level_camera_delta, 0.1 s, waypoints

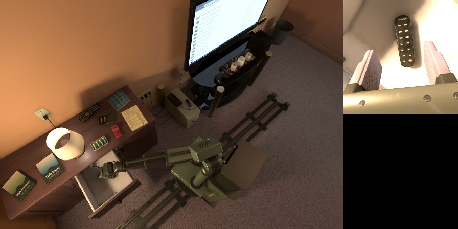R -507 1416 270, -52 85 4, 8 0 100, 63. Base. Camera 2093, 1 88 47, 100 -1 0

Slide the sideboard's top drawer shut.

R500468500500500499500 B500500500
